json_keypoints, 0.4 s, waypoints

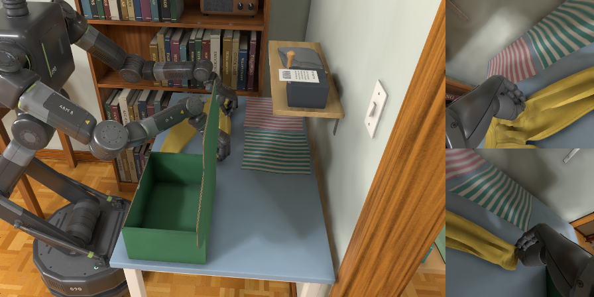R 606 -66 790, -2 1 -100, 97 -25 -2, 0, tips 18 48 122, 21 60 127, 5 53 124, -12 50 122, -28 52 109. L 640 223 787, -2 0 -100, -100 -9 2, 0, tips 15 -42 123, 22 -55 125, 4 -54 124, -12 -50 122, -28 -52 109. Base. Camera 605 -1078 1623, 1 78 -62, 100 0 1
{"right": {"points": [608.3, -66.7, 909.9, 596.4, -63.4, 790.1, 615.7, -68.4, 789.7], "thumb": [17.6, 48.0, 121.6], "index": [20.7, 60.2, 126.8], "middle": [4.5, 52.6, 124.2], "ring": [-12.4, 50.3, 122.0], "little": [-27.6, 52.4, 109.1]}, "left": {"points": [643.1, 223.1, 907.3, 630.1, 222.0, 787.6, 650.0, 223.7, 787.1], "thumb": [15.1, -42.0, 122.7], "index": [21.7, -55.2, 125.2], "middle": [3.8, -53.5, 124.4], "ring": [-12.5, -49.6, 121.5], "little": [-27.9, -51.5, 109.1]}, "base": [0.0, 0.0, 0.000]}

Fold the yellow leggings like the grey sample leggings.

{"right": {"points": [586.8, -67.2, 938.2, 579.2, -65.5, 818.0, 598.6, -70.5, 818.4], "thumb": [17.4, 60.3, 116.2], "index": [20.1, 43.6, 120.9], "middle": [4.2, 49.4, 122.7], "ring": [-12.4, 49.4, 122.0], "little": [-27.6, 51.9, 109.1]}, "left": {"points": [637.8, 224.2, 937.6, 629.7, 223.3, 817.5, 649.7, 224.3, 817.8], "thumb": [16.7, -53.4, 118.2], "index": [20.7, -45.2, 122.2], "middle": [4.0, -50.9, 123.1], "ring": [-12.4, -49.3, 121.4], "little": [-27.9, -51.3, 109.1]}}
